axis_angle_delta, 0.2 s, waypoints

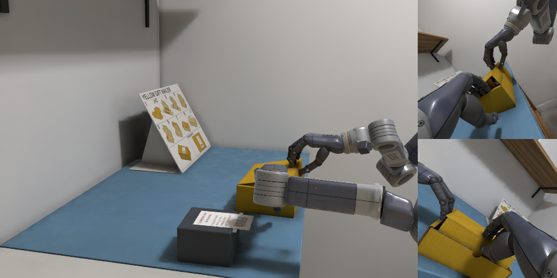R 550 -17 925, 57 -4 -82, 82 -6 58, 16, tips 14 30 125, 21 61 125, 4 62 124, -13 60 121, -27 60 109. L 586 125 884, 5 -62 -79, -10 78 -62, 51, tips 15 -14 124, 21 -80 126, 4 -80 125, -13 -80 122, -27 -82 109. Base. Camera 489 1181 1253, 25 -95 -21, -97 -26 1

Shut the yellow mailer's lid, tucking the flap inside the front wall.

right position: 0.6 0.0 0.9; rotation: 0.14 0.99 0.00 3.7; gripper: 0.1; thumb: 0.1 0.8 -0.2; index: 0.0 -0.1 0.0; middle: 0.0 -0.1 0.0; ring: 0.0 0.1 0.0; little: 0.0 0.0 0.0
left position: -0.2 -0.1 -1.2; rotation: 0.85 0.50 -0.17 2.2; gripper: 3.6; thumb: 0.0 0.0 -0.1; index: 0.0 0.0 -0.1; middle: 0.1 1.5 -0.2; ring: 0.0 0.0 0.0; little: 0.0 0.0 0.0
base: 0.0 0.0 0.0
